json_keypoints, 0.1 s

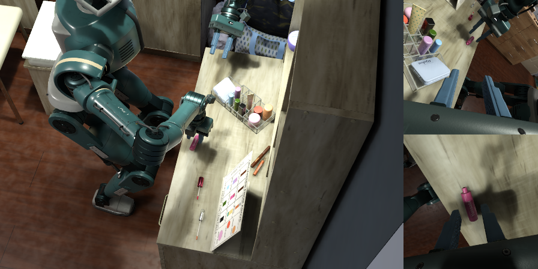R 364 -162 47, 0 0 -100, 97 -23 0, 32. L 393 116 164, -13 -85 -50, -87 -15 47, 37. Base. Camera 556 -1139 1722, -9 51 -86, 98 18 1
{"right": {"points": [363.8, -161.9, 167.2, 339.0, -155.9, 47.1, 389.6, -167.7, 47.3]}, "left": {"points": [408.5, 219.0, 224.2, 368.2, 112.1, 177.5, 418.1, 120.7, 150.2]}, "base": [0.0, 0.0, 0.000]}

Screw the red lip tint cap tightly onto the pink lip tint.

{"right": {"points": [362.8, -161.9, 161.1, 337.9, -156.6, 41.1, 388.7, -167.0, 41.2]}, "left": {"points": [408.6, 218.9, 224.3, 368.3, 112.0, 177.5, 418.1, 120.7, 150.1]}}
